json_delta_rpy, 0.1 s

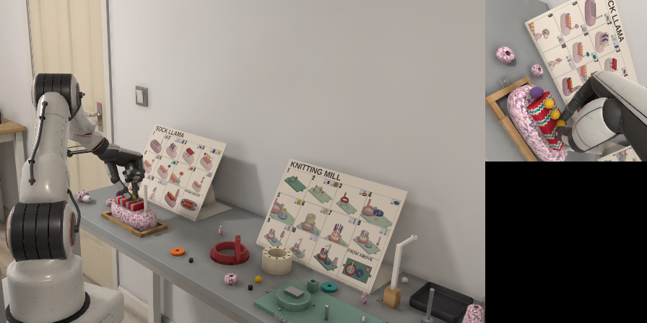R 723 244 926, -5 -42 -91, 99 -12 0, 2, tips 20 48 176, 23 81 178, 9 62 93, -14 58 83, -31 58 75. Base. Camera -669 -732 1552, 89 36 -29, 39 -92 3

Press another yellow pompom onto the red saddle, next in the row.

{"arm": {"position": {"x": 0.1, "y": 0.2, "z": 4.3}, "grip": 0.00, "middle": {"middle_x": 0.1, "middle_y": 1.0, "middle_z": -0.9}, "ring": {"ring_x": 0.0, "ring_y": 1.1, "ring_z": 0.2}}}
